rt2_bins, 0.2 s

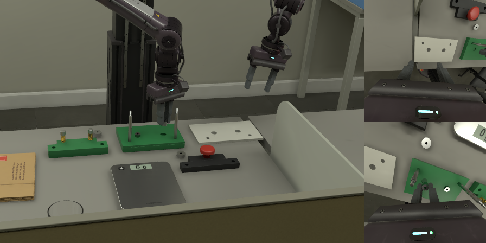R 382 12 77, 0 0 -100, 42 -91 0, 16. L 358 314 162, 0 -21 -98, 0 -98 21, 60. Base. Camera 1964 -408 917, -85 26 -46, 26 96 7

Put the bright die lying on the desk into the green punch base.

0 128 127 126 128 128 128 255 128 128 128 128 128 128 117 128 128 128
